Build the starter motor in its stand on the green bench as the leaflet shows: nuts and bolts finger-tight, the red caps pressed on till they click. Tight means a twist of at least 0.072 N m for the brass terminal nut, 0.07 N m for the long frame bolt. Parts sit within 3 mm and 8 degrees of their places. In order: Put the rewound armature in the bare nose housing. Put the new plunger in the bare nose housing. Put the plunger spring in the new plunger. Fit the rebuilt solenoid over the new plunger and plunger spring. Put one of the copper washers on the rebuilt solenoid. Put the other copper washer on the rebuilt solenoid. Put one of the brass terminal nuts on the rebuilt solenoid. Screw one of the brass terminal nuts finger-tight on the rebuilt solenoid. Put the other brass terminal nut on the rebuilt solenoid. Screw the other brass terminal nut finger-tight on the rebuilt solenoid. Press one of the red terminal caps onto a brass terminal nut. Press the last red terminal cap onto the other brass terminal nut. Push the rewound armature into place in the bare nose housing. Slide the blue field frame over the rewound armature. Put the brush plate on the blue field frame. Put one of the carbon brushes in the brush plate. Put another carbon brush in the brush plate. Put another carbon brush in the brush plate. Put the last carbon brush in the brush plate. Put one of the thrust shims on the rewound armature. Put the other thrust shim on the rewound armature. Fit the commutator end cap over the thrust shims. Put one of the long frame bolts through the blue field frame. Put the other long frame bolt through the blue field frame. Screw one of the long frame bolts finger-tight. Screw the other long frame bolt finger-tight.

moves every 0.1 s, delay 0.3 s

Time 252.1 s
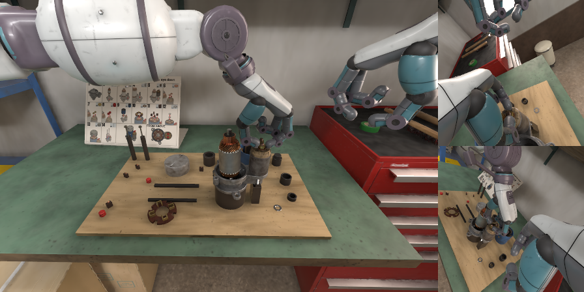C531 R559535326500600500449500586007t524539634i526578636m509554593e659503233 L522561347492600499406492467003t523459633i528425635m509446582e392504310

L500500501m500499506
hold
hold
Lm500500501
Lt500498500i500501500
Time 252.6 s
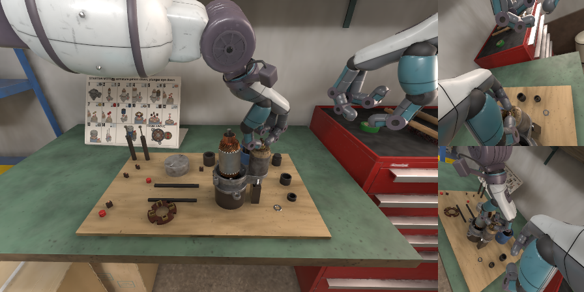C531 R558535326500600500449500586007t524539634i526578636m509554593e659503233 L522561347493600500419494442004t524460633i527424635m509446592e392495307

L500500499500501500500t500495500i500504500
L500500500499505500500
L500500500498517500500t500496500i501504500
L500501500497531500500t500497500i500499500
L500502501497539500500t500501500i500502499e501538516
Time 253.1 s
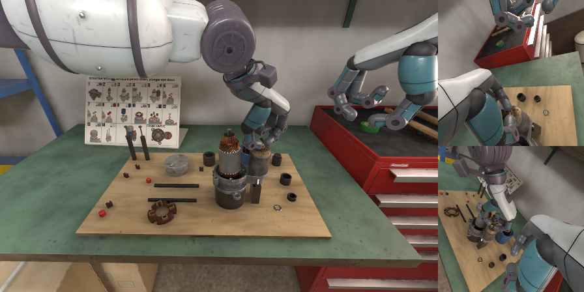C531 R558535326500600500449500586007t524539634i526578636m509554593e659503233 L522561347493600500417494444000t524456633i527426635m509446593e392495307

L501502501497541500500t501498498i501505498m500500497
L502501501497542500500t501495497i501508497m500501496
L502502500496544501500t501493496e526537522
L502502499496546501500t501492496i501508496m500500496e534528521
L503502499496546501500m500500496
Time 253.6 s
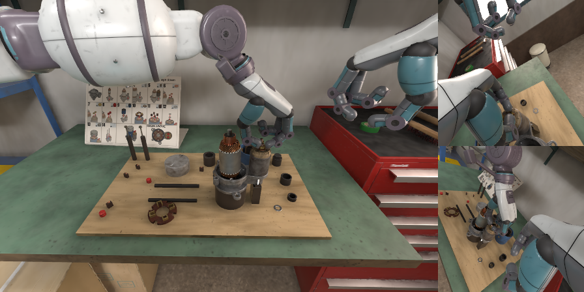C531 R558535327500600500449500586007t524539634i526578636m509554593e659503233 L523561347493600501400493504000t524456633i527428635m509446590e394513315

L502501499496533501500t502491496m500500496
L502501499498516501500m500500496
hold
Lt502491496i501507497m500500496
hold
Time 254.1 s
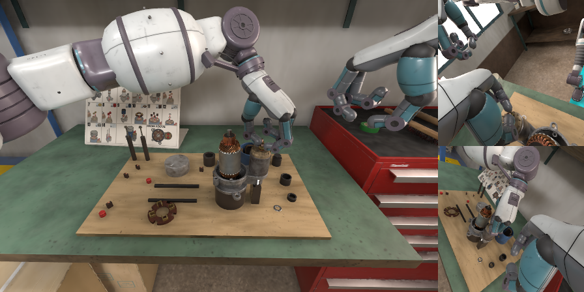C531 R558536327500600500449500586007t524539634i526578636m509554593e659503232 L523561347494600500421495562000t524456633i527428635m509446584e408524322

Lm500499497
Lt502492496i501506497
L500501500500499501500t501496499i501503499m500499500
L500501500500497501500t500501500i500499500m500501501
L500501500501485500500e486492494
L499501501502470500500t500501500m500501501
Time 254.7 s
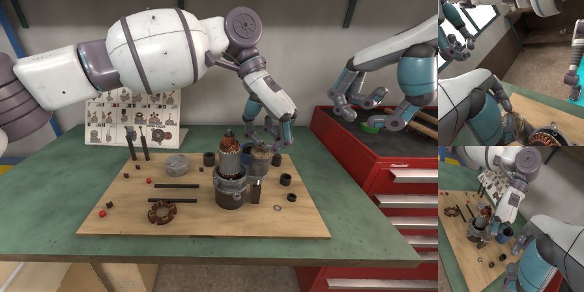C531 R558536327500600500449500586007t524539634i526578636m509554593e659504233 L524561347493600500422494562000t524456633i527428635m509445579e409524323

L497500501503460500500t500501500i500498500e465477482
L497499500504456499500t500502500i500498500
L498498499504456498500e471466478
L498498499504457498500t500501500
L499498500504458499500e487456478
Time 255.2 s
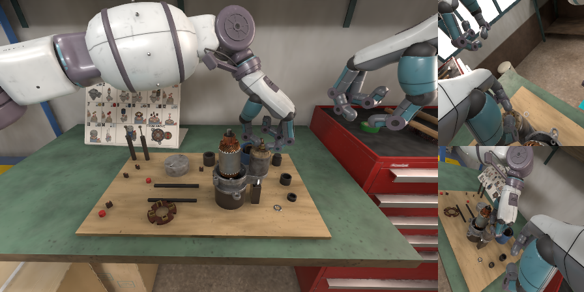C531 R559535326500600500449500586007t524539634i526578636m509554593e659503232 L523561347491600499403492524001t524458633i527426635m509446581e397515317

L499500500504459499500i499499500m500500502
L499499500503465499500
L499499500502479499500m500500502e502477490
L500499500502492499500m500500504
Lm500500507
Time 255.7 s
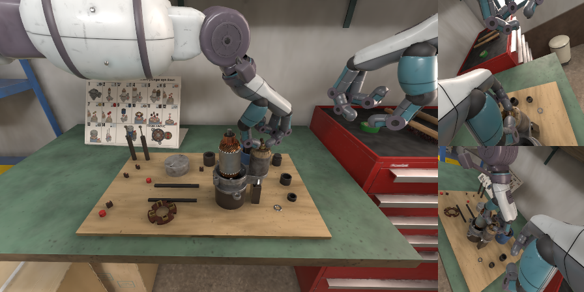C531 R558535326500600500449500586007t524539634i526578636m509554593e659503233 L522561347492600499413493452003t523459633i527425635m509446582e392496307

Lt501500500m500499507
Lt501497500i500502500m500499507
L500500500500502500500t501495500i501505500
L500500500499507501500
L500501500498521501500t500496500i500499500
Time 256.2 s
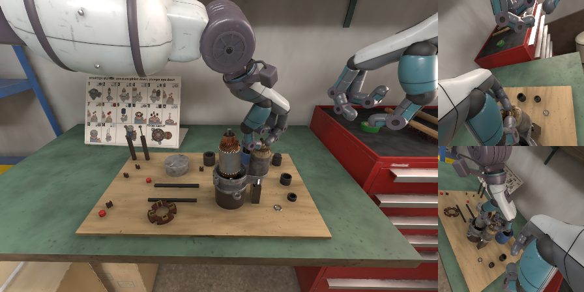C531 R558535326500600500449500586007t524539634i526578636m509554593e659503232 L522561347493600500419494441003t524459633i526425635m509446590e393493306

L500501500498533500500t500497500i500499499
L500502501497539500500t500500499i500504498m500500499e501540517
L501501501496541500500t500497497i501508497m500500496
L503502501496543500500t501494496i502510496e518538521
L503502500496545500500t501492496m500500496
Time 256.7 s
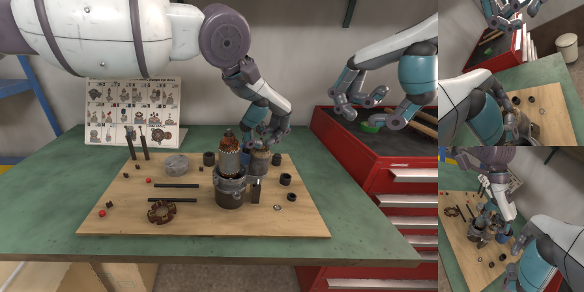C531 R558535326500600500449500586007t524539634i526578636m509554593e659503233 L522560347493600501405493471000t525454634i527426635m509446593e392505311

L502502500496546501500m500500496e536529522
L502502499496544501500i501507497m500500496
L502502499497530501500m500500496
L502502499498513501500
Lm500500496
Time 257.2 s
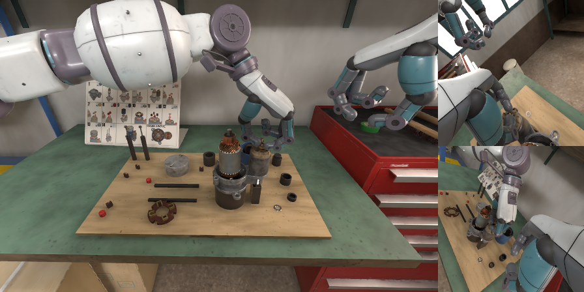C531 R558535326500600500449500586007t524539634i526578636m509554593e659503233 L523561347493600501411494546000t524456633i528428635m509446587e405521321

hold
Lt502493497i501506498
L500502500500498501500t500497499i500502499m500500501
L500502500500495501500t500501500i500499500m500500502
L499502500501483501500m500500502e485489493
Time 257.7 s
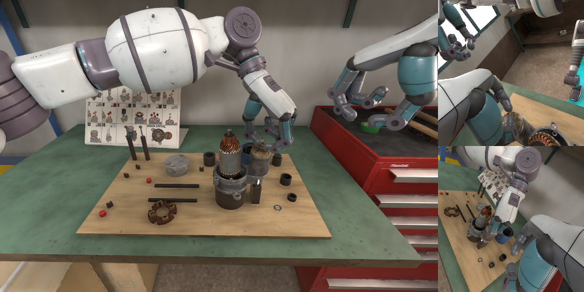C531 R559535327500600500449500586007t524539634i526578636m509554593e660503233 L524561347493600500422495562000t524456633i527429635m509446581e409523323

L499501501502469500500t500501500i500498500
L498499501504459499500t500501500i500498500e464476481
L497499500504455499500t500502500i499498500
L498498499504455499500t501503500i500498500e472464477
L499499499504457499500t500501500i500499500e480459477
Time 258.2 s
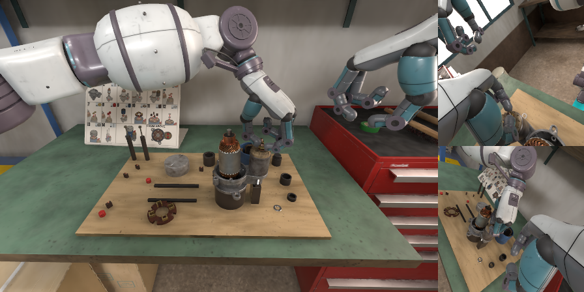C531 R558535327500600500449500586007t524539634i526578636m509554593e659503232 L523561347492600499407493536001t524458633i527427635m509446583e400517318

L499499500504459499500
L499498500504460499500m500500501e498454479
L499499500503467498500m500500502
L500499500503482499500m500500504
L500500500i499499500m500500506
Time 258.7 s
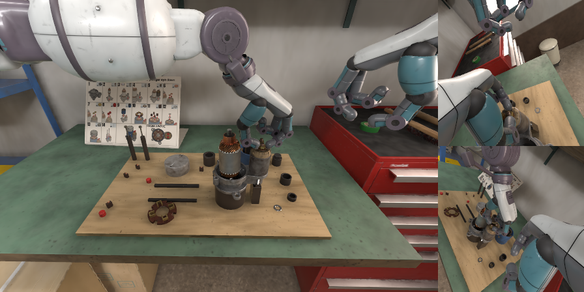C531 R559535327500600500449500586007t524539634i526578636m509554593e659504233 L522561347492600499408492462004t524460633i527425635m509446583e392497308

L500500500501499500500m500500506
hold
Lm500500503
L500500500500501500500t500496500i500503500
L501500500500502500500t501495500i501505500e499506503
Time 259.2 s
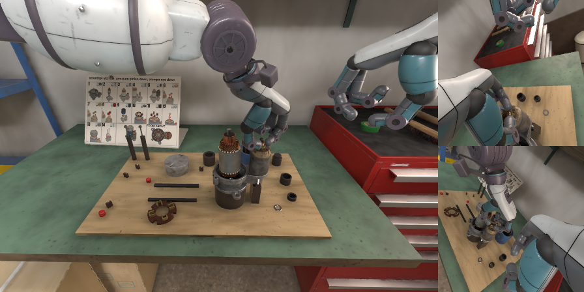C531 R558535326500600500449500586007t524539634i526578636m509554593e659503232 L522561347493600500419494441004t524460633i526424635m509446591e393492305

L501501501499508500500e497521509
L501501501498520500500t500496500i500500499
L500502501497529500500t500501500i500501500
L500501501497536500500t500498498i500504498m500500499
L501501500497539500500t501495497i501507498m500500496
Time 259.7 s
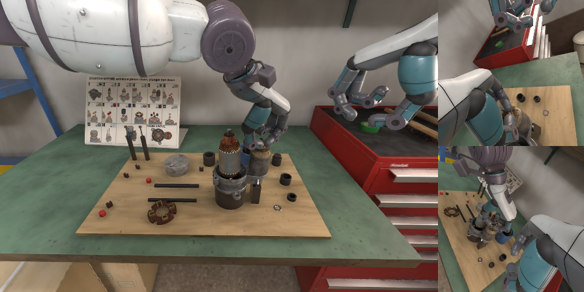C531 R558535327500600500449500586007t524539634i526578636m509554593e659503233 L523561347493600500415494448000t524456633i527428636m509446593e391499309

L502502500497542500500t501496498i501505498e517539520
L502502499496544501500t501495498i501506498m500500496
L502502499496546501500t501494497m500500496e535528521
L503502499496546501500i501506497m500500496
L503502499497534501500t501493497i501507497m500500496
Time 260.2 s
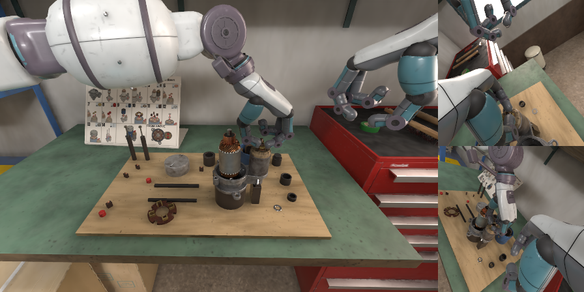C531 R558535326500600500449500586007t524539634i526578636m509554593e659503233 L523561347493600501401493512000t524456633i527428635m509446589e397518317

L502502499498516501500
Lt501491496i501507497m500500496
hold
Li501506497m500500497
Lt501496499i501503499m500500501
